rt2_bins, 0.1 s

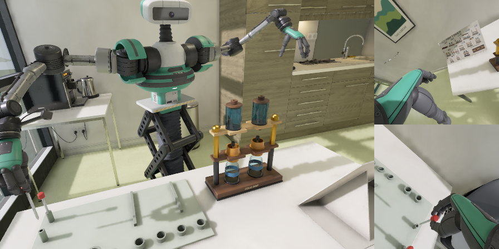R 290 -678 953, 0 0 -100, 97 -26 0, 10, tips 15 33 124, 24 58 125, 6 58 125, -10 41 57, -22 41 51. L 410 489 1205, 0 0 -100, -100 1 0, 96, tips 15 12 123, 21 -106 124, 4 -106 125, -13 -107 122, -28 -104 102. Base. Camera 952 -597 1309, -74 55 -38, 62 79 -5

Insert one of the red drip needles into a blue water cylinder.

0 134 138 142 128 128 130 255 128 128 128 128 128 128 128 128 128 128 128 128 128 128 128 128 128 128 128 128 128 0 128 128 128 128 128 128 128 128 128 128 128 128 128 128 128 128 128 128
